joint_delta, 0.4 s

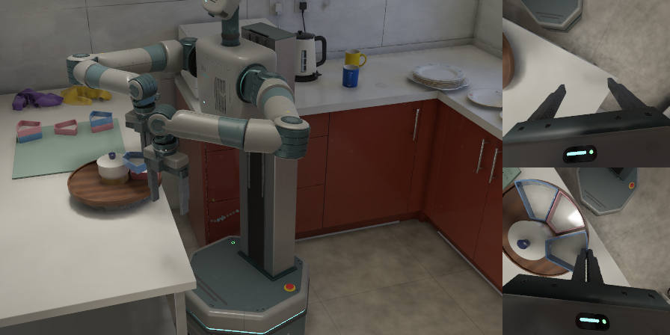R joints 94 5 -85 110 -85 94 -102, 449 86 164, 0 -1 -100, -44 90 -1, 4. L joints 100 62 -91 111 -83 95 -116, 544 374 179, 0 0 -100, -26 97 0, 104. Torso joints 673. Base. Camera 1264 1702 1104, -53 -70 -48, -79 61 0

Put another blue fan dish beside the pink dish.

R465498469505453478502496 L500501500500500500500500 B500500500
